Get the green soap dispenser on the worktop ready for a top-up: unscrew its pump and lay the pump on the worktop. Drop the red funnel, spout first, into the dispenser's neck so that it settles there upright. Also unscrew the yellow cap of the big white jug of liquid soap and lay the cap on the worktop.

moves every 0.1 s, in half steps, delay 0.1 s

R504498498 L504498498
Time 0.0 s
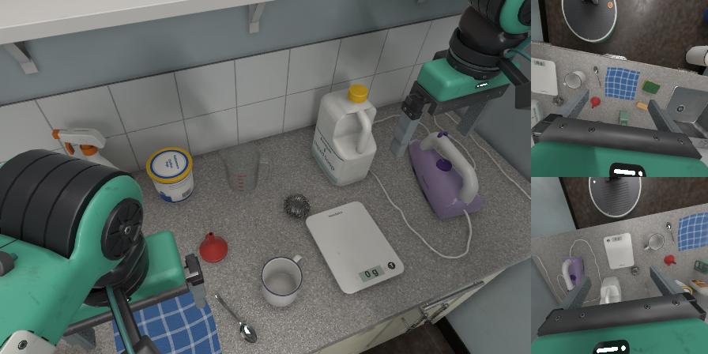C551 R564592342500600499407499463110e656552353 L470605283500600500407500463110e449553192

L501498498
L494500501503502502500
L484506505506504505500
L470512510510506507500e498508496
L456516515512510511500e498510493
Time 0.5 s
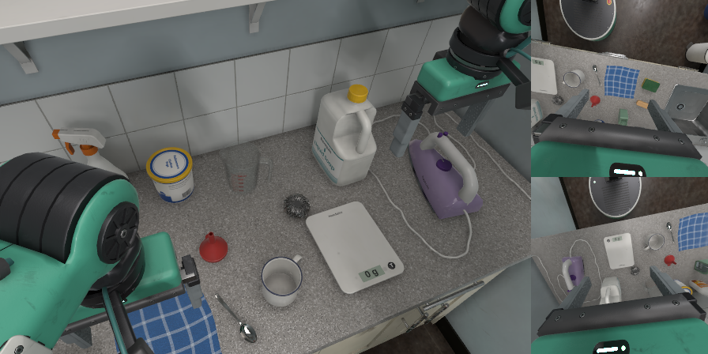C551 R564592342500600499407499463110e656552353 L467606283498600503406499465110e448555191

L444520518514512515500e494518491
L432524522516516519500e493526490
L421528523516520522500e491532488
L411534523517524528500e491540486
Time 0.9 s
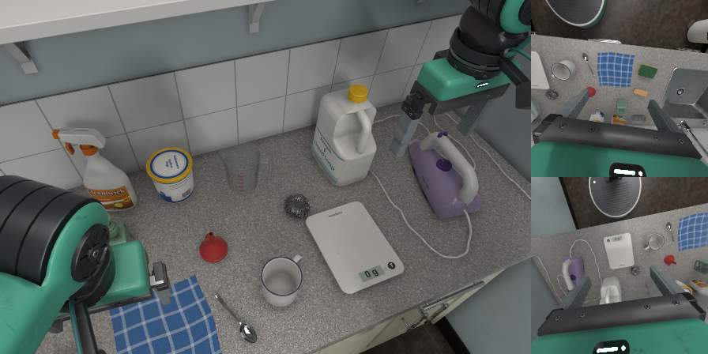C551 R564592342500600499407499463110e656552353 L454611288488598513404492474110e447561188

L402536524516528532500e489546484
L398540524514532538500e490550487
L396542522511534543500e490552487
L399544522508538546500e491556488
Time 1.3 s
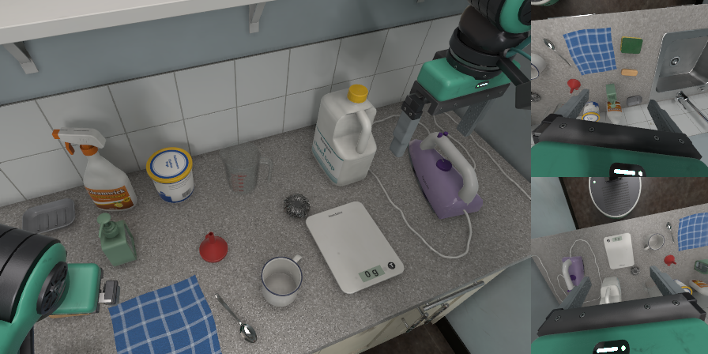C551 R564592342500600499407499463110e656552353 L433620293470591528405471492110e444572184

L406546522503542552500e492558491
L412550524498546556500e491566496
L424550528493550560500e491572498
L439552532489554562500e492576504
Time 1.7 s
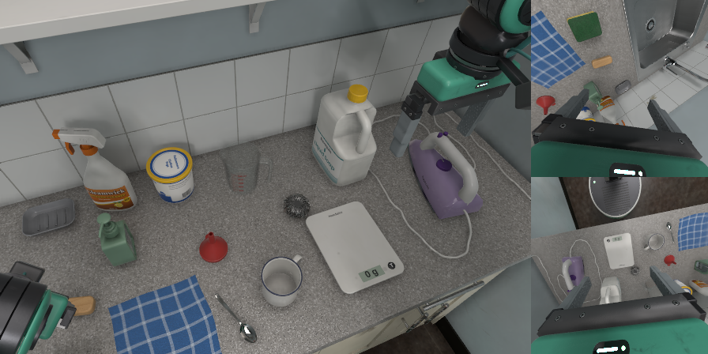C551 R564592342500600499407499463110e656552353 L415629298452578539420443516110e443581183

L457554535485554564500
L473554543481556566500
L491554546476558567500e497584518
L506556549474558568500e498574519
